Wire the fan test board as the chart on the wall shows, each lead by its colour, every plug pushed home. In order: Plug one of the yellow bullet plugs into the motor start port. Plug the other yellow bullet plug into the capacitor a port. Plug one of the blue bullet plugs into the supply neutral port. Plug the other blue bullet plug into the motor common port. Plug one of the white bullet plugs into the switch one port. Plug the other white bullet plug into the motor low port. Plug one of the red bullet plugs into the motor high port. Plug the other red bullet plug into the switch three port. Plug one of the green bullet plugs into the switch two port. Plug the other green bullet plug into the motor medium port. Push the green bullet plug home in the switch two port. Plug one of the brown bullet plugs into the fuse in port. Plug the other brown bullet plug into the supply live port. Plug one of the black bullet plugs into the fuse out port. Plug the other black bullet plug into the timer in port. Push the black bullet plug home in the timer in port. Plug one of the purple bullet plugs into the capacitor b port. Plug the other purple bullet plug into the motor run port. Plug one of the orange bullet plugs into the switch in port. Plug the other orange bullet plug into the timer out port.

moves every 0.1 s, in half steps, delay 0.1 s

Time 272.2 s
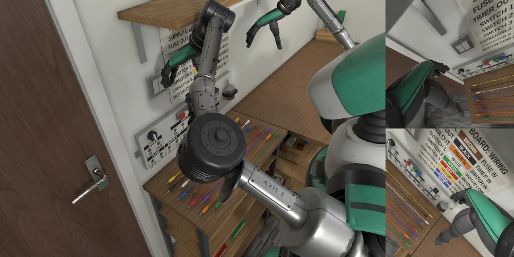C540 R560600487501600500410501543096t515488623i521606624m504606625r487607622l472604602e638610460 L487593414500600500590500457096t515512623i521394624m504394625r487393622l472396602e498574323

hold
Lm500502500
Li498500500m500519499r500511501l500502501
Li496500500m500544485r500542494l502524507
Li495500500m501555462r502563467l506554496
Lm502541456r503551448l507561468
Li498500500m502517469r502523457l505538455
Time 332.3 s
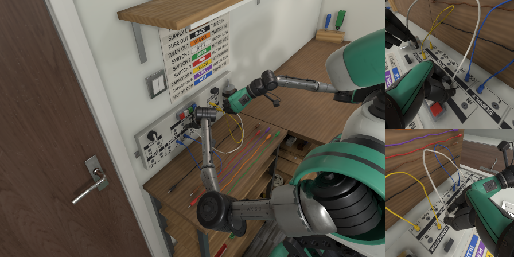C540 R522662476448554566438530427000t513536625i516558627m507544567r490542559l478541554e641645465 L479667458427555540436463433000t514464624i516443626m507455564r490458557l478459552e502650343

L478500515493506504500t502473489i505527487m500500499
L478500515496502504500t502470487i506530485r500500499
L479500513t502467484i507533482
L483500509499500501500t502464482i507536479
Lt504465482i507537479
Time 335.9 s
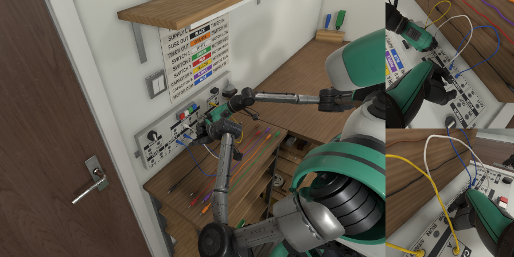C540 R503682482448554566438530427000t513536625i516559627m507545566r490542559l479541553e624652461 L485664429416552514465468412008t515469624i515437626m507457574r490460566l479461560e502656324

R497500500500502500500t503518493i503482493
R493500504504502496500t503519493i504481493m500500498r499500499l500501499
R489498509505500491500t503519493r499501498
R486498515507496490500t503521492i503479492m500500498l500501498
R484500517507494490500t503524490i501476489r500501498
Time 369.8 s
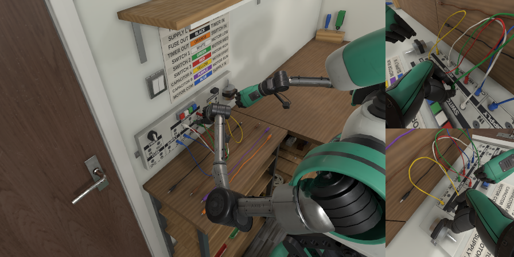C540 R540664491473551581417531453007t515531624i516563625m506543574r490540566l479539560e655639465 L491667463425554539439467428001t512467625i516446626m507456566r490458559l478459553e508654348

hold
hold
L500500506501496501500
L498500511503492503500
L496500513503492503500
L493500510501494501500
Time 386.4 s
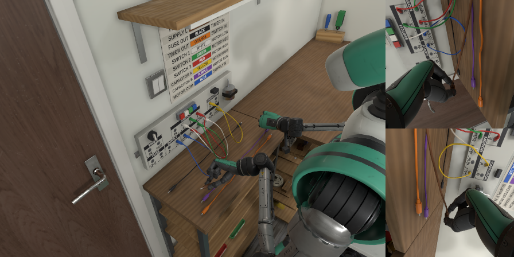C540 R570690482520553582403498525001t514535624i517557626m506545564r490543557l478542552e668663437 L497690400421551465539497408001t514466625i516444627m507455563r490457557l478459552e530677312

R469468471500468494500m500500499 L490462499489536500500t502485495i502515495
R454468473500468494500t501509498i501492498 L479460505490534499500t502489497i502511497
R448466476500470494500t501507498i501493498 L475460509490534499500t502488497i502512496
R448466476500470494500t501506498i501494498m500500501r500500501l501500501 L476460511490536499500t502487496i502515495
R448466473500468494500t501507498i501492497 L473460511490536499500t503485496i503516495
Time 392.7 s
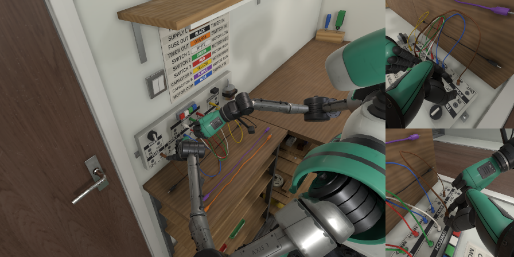C540 R487662436443556560436515425001t514535624i516558626m507544567r490542559l479541553e604656451 L463667412421552532445462425008t515470624i515436625m507457571r490460563l478460556e497644299

R442516442t500508498i501491497r500501499 L451486415504478498500m500500502r500500502
R444538458t501510497i502491497m500501498r500501498l500501499 L447492417506478500500m500499502r500500502l500500502
R454560484t502511497i502490497m500501498 L448494421506478500500
R465572508t502512496i502489496m500501498r499501498l500501498 L451494426506480500500l501500501
R471572522t502513496i502488496m500500498 L463494443504486498500l501500501
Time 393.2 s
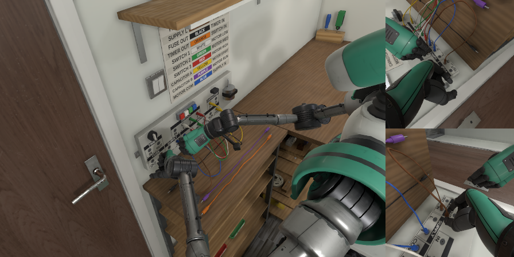C540 R473673428443556560436515425001t513536624i516558626m507545564r490543557l478542552e594657442 L449665390416551518461467414008t515470624i515437626m507456574r490460565l478461559e500631281

R473560529 L475496460503490500500
R473536529r500500499 L485498478
R477516525 L496500493500498500500
R486504515
Rt501508497i500491497
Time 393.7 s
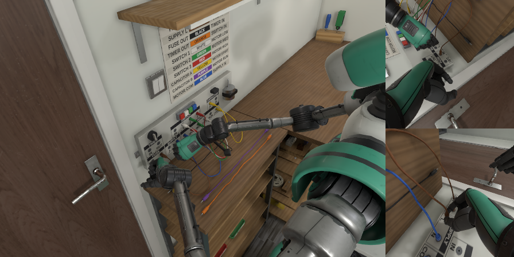C540 R467682434443556560436515425000t513536624i517558626m507545563r490543556l478542551e591656440 L445664384415551515465468412008t515470624i515437626m507456574r490460566l479461560e502626277

Rt501505498i499495498m500500501r500500501l500500501
Rm500500502l500499501
R500500503i501495498r500499502l501499502
R495500509m500500502
R490498513500502500500
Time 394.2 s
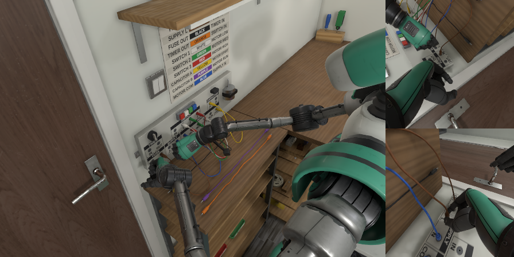C540 R466682435442556560436515424001t513535624i516558625m507545565r490542558l479541553e590655440 L445664384415551515465468412008t515470624i515437626m507456574r490460566l479461560e502626277

R489498512
R492500509
R496500504
hold
hold
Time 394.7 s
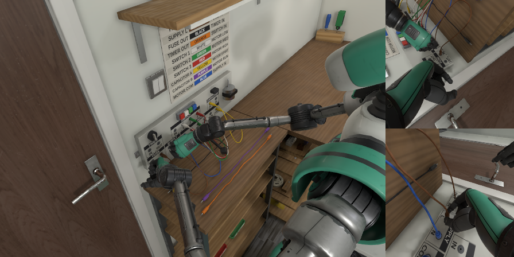C540 R465682436443556560436515425001t513535624i516558625m507545566r490542558l479541553e589654440 L445664384415551515465468412008t515470624i515437626m507456574r490460566l479461560e502626277

hold
R500500500500502500500t502510497i501490497m500499501r500500501l500500501
R500500500501502499500t503515495i503485495m500499500r500501500
R496498504504500496500t503517494i503483494m500500498r500501499l500500499
R492498512507496493500r500501498l500501498
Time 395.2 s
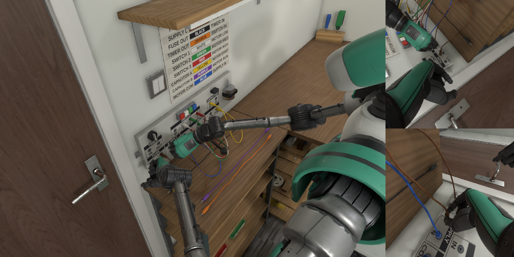C540 R464682437444556561435517426000t513536624i518557626m507544565r490543558l478541553e588653439 L445664384415551515465468412008t515470624i515437626m507456574r490460566l479461560e502626277

R488498516508494491500m500501498r500500498
R486500520508494491500t503520493i502481492
R485500522507494493500t504523491i503477490r500500499
R484500523t503526489i503474487m500500499
R487500523t503529487i504470485
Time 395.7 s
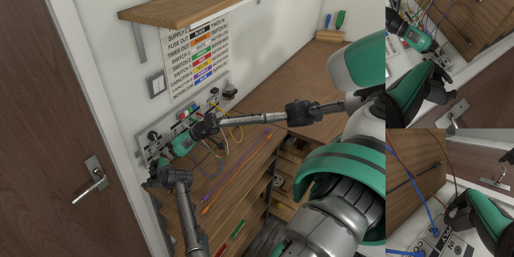C540 R462682438444556561441525423000t515537623i516558626m507545564r490543557l478542551e584649440 L446664383415551515465468412008t515470624i515437626m507456574r490460566l479461560e502626277

Rt503531485i507467482l500500499
R495504514t502532484i507465481
Ri507465480
Rt501524489i505473487
R497502509t500508497i501490497
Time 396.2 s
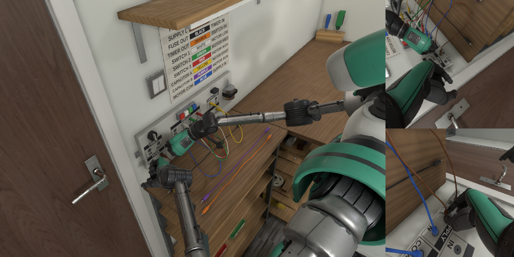C540 R461682439444556561441525423000t516538623i516558626m507545563r490543556l478542551e583648439 L445664384415551515465468412008t515470624i515437626m507456574r490460566l479461560e502626277

R497500503t500499500i499500500
R500500500t500499500i499501500
R506500497t500498500i500501499
R522496482501500499500t500498500i500502499 L503502503503496500500
R537488466501502499500t500497500i500503499 L507504507506490503500
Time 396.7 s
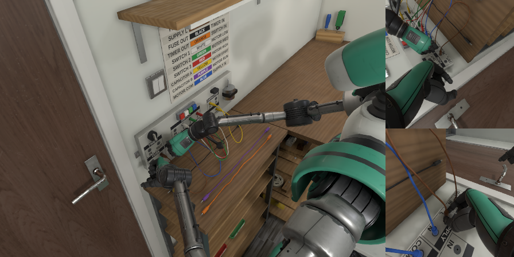C540 R462681439445556562440525424002t516536623i515561626m507545563r490543556l478542551e584649440 L445665384415551515465468412008t515470624i515437626m507456574r490460566l479461560e502626277

R550464459500512503500t500498500 L512506511509486503500
R555442462500524506500t500498500m500500502r500498503l500500503 L513508515510484504500
R560436480500532511500t500498500m500499507r500498507l500499503 L513510515513482504500
R562446504500536514500t500498501m500499505l501498506 L515512517514480505500
R566466535502536518500i500499500m500498505r500500503l501499503 L513510518514478505500
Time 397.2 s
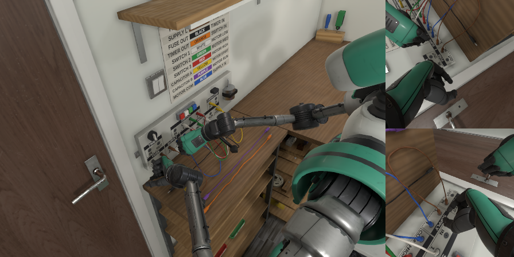C540 R478668432455552572424520438007t515532624i515564625m507544568r490541562l478541554e593656442 L448667388412547506481477404008t515470624i515437626m507456574r490460566l479461560e503636280

R571482559503534520500m500498504r500500502l501498503 L515510519514478505500
R573492571504532523500r500500502l501499503 L516510518514478505500
R573494574504532523500m499500502 L516510518514478505500
R573494574504534523500m499501502r500500502 L516512518514478505500
R572494576504534523500l500500501 L513512518513478507500
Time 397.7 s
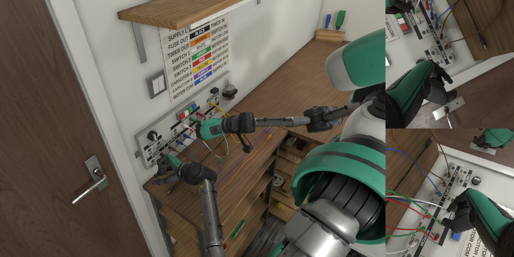C540 R498665451469543585407504464006t515531624i516563625m506542572r490541565l479539559e611664446 L452670392410544494502490400008t515470624i515437626m507456574r490460566l479461560e507651288

R572494576505532524500 L513512518513480507500
R572494576505532524500m500501501 L513512518514480505500
R572494576504534523500m500501501e558506505 L513512518514478505500
R572494576505534521500m500501501 L513512518514478505500
R572494576505532521500 L513514518513478504500
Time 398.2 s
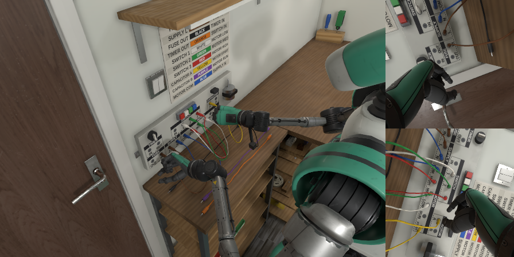C540 R516663469486537592401486490007t515531624i516563625m506543574r490541566l479539559e625667447 L455673396411541482520502402008t515470624i515437626m507456574r490460566l479461560e513662296

R572494576504532523500 L510518518511478502500
R572492576504534523500 L508520518510476501500
R572494576504534523500 L506524520508476500500
R569500576502534521500e533498500 L505528521508476497500
R565508574501534517500 L502532521507476496500
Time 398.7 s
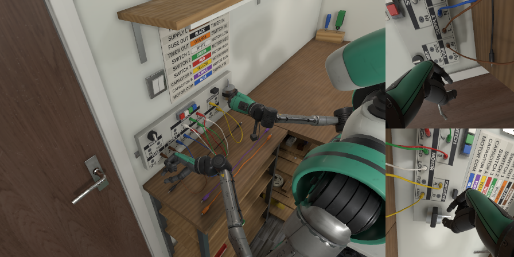C540 R538662492509534594409464522007t515531624i516563625m506543574r490541566l479539559e639667447 L458680401417544466543512411008t515470624i515437626m507456574r490460566l479461560e521672312

R549532565493534507500 L498536520504476493500
R530556553484532499500 L495536520503476491500
R510574536478528491500 L495538520501476490500
R498582526474524484500 L495540520502476489500
R492588520473524482500 L496542519502476489500e506494555
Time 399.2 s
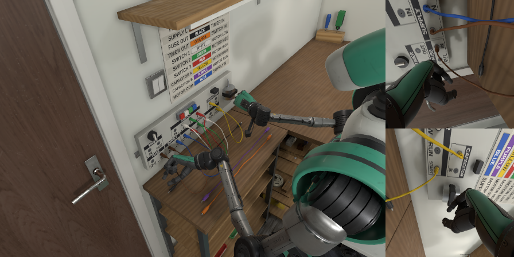C540 R546676504532544584418469548007t515531624i516563625m506543574r490541566l479539559e636669444 L458689405428550451561511421008t515470624i515437626m507456574r490460566l479461560e524674325

R489586517474522484500 L499540521501478490500e496488554
R482582508475520485500 L505538527503482494500e493484551
R473574497480520489500 L512534531504486496500e501486548
R465552481489514495500 L514524529503490497500e508490541
R468530473496508499500 L513516524
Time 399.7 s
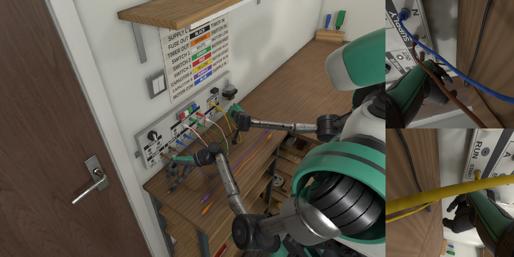C540 R541699504554555564427493568007t515531624i516563625m506543574r490541566l479539559e615670439 L460700413442556441575508434008t515470624i515437626m507456574r490460566l479461560e525671342

R480512481499504501500 L509508511m499500500
hold
R500500500 L500500500500500500500
hold
hold
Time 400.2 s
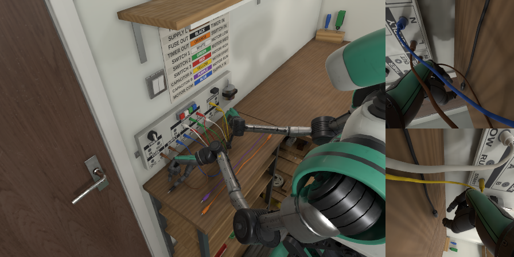C540 R538700502555556562429493570007t515531624i516563625m506543574r490541566l479539559e612670437 L461701414442556440575508435008t515470624i515437626m506456574r490460566l479461560e526671344

hold
R500514497500496500500 L501514499500498500500
R500528497500492500500m500500501 L503526497
R501534499500490500500 L503530497500498500500
R501530499500492500500 L503526497
R499524499 L501522499
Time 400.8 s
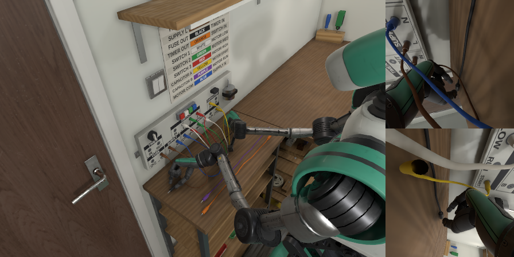C540 R538705502552556565425493566007t515531624i516563625m506543575r490541566l479539559e614671437 L462705414443556440576508436008t515470624i515437626m506456574r490460566l479461560e527671344

R499516499 L500518500
R500510500t501500500m500500499
hold
Rt504499500 Lt504500501
Lt505500501
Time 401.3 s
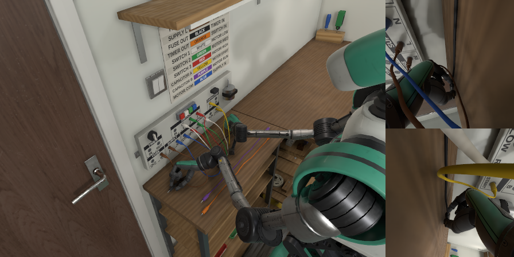C540 R538708501551556566424493565006t512532624i515563625m506543574r490541566l479539559e614671436 L462708414443556440576508436008t512469624i515437626m506456574r490460566l479461560e528671345

Rt505499500 Li500501500
Rt504503500i500497500 Lt504496500i500505500
Rt503504501 Lt503494500i500506500
Ri500496500 Li501506500
Rt503505500i501495500 Lt503494500i501508500
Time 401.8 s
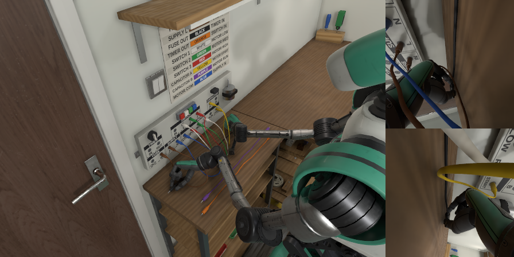C540 R538708501551556566424492565005t512532624i515562626m506543574r490541566l479539559e614671436 L462708414443556440576508436004t512466625i515440626m506456574r490460566l479461560e528671345

R501506501t503507500i501494500 L499506499
Rt503507500i501493500 Lt503493498i501509497
Rt503502500 Lt504486496i503515495m500500497r500499498l500500498
Rt503505498i501492497 Lt504482495i503519493r500500497
Rt503510496i502488495m500500497r500500498l500501498 Lm501500497l501500497
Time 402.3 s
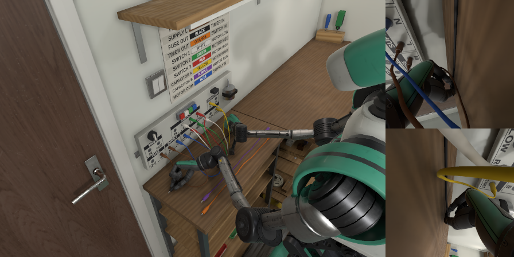C540 R538708501551556566424492565001t512536625i515560627m506543574r490541566l479539559e614672436 L462708414442556440576509435000t513463625i516442627m506456573r490460565l479461559e528671345

Rt504514495i503485494r500500497l501500497 Lm501500497r500500497
Rm500500497l501501497 Lm500500497r500500497l501500498
Rm500500497r500500497l501501498 Lm500500497l500500498
R503506500t503511497m500500497r500500497l500500498 Lm500500497r500500497l500500498
R503502500m500500497l500500498 L499502499
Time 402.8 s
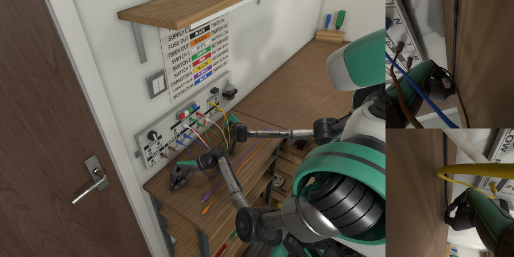C540 R538708502551555566424492565000t513538624i516560626m506544569r490541561l479540555e614672436 L462708414442555440576509435000t512463625i515442627m506456568r491460560l479461555e528671345

R503494500m500500497r500500497l500500498 L500494497m500500497r499499497l500499498
R504476496 L504474496
R512456484500496500500t501510497i501488496m500500497r500501497l500501498 L515454490499504499500t504487496i503516495m500500497l500499498
R531442464500488500500t501506498i500492498m500500497e561506511 L539442471496514499500t503490497i502512497m500499498r500499499
R554442446500480500500m500501498 L562442451494522500500m500499500r500498500
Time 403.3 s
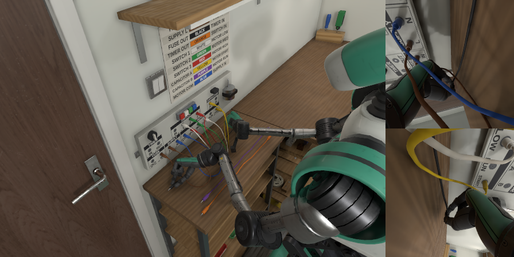C540 R540702499549556567423493563000t513537625i516558626m506544565r490541558l479540553e617672437 L464702412442556441574507434000t513464625i516442627m507456564r490460557l479459552e527672342

R569454430499472501500t502509497i501490497m500501500r499501500 L579454440492528500500t503488497i502513496m500500501
R578470423499466501500t503510497i502489496 L586470435489534500500t503487496i502515495l500499500e502514392
R581480420500464500500t502512497i502488496m500500499r500501499l500501499 L586480432487536499500t503485496i502516495m500500499r500499499
R571484421500462500500t502513496i502487495 L577484438487536499500t503483495i503516494
R546480431500464500500t502514495i502486495 L558480453487536499500i503518494l500500499
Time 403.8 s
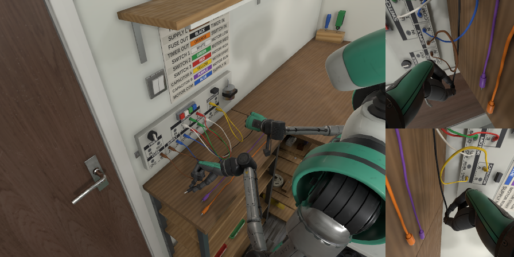C540 R558692481527557578408491538000t514536625i516558626m506545564r490542557l478541552e649672438 L484692397426552456552501414000t513464626i516443627m507455564r490457557l478459552e528676315

R517476444499466501500r500501499 L534474469487536499500t503482494
R485472458499466501500 L505468486487536499500
R462470467500468500500e502480527 L484462499489536498500
R451468473500468500500t502513496i502488496e488486527 L475460506489536498500
R447464475499468501500t502514496i502486495e485488525 L473458508489538498500
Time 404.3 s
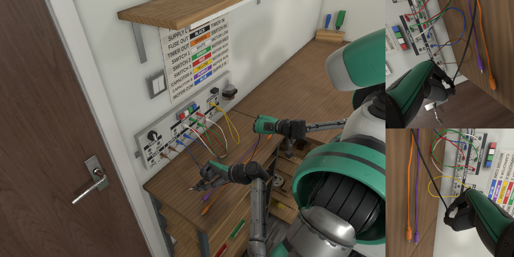C540 R556685468500557583401490507000t514536624i516557626m506545563r490543556l478542551e663663442 L488684392416549478520491402000t513464625i516443627m507455563r490457556l478459551e523670298

R448464473499468501500 L473458508490538499500
R448464473499468501500 L472458509490538499500
R443466473499466501500 L469462512490538499500
R438468472499466501500 L467466515489536498500
R434470471499468501500 L464468518489536498500
